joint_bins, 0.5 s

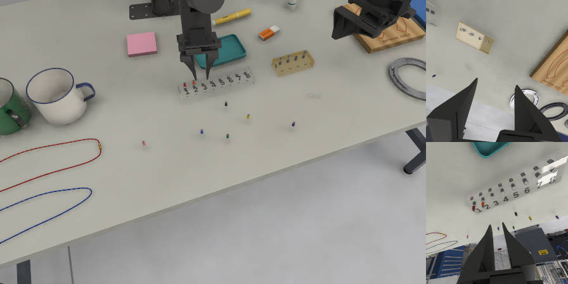R joints 13 2 114 35 97 15, 408 -228 80, 49 -1 -87, 6 100 2, 22. L joints 27 23 75 79 91 54, 366 108 128, 6 0 -100, -44 90 -3, 75. Camera 895 -267 607, -51 6 -86, 15 99 -1

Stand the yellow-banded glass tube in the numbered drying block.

149 184 56 180 167 218 75 128 128 128 128 128 128 255
